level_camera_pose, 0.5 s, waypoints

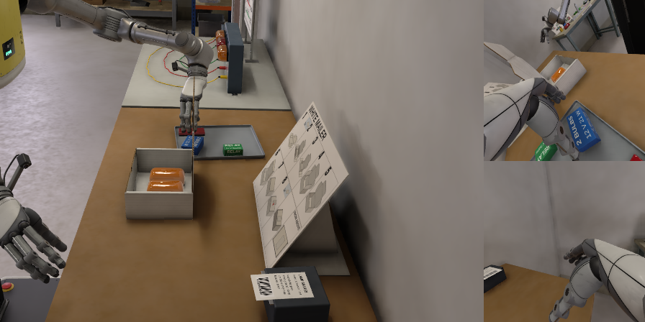R -306 622 802, 74 67 -6, 19 -30 -94, 104, tips 9 -10 133, 25 112 135, 7 113 135, -11 113 131. L -129 683 1586, 9 99 -9, 17 7 98, 99, tips 9 7 134, 25 -107 136, 7 -108 136, -11 -108 132. Base. Camera 779, 2 46 89, 100 -5 0
R423656450574567494519470406104t500500500i500500500m500500500r500500500 L468671646509599491517507598099t500500500i500500500m500500500r500500500 B500500500

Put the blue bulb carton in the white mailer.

R424656451 L468679646510599492516507599101t499501500i500498500m500498500r500499500
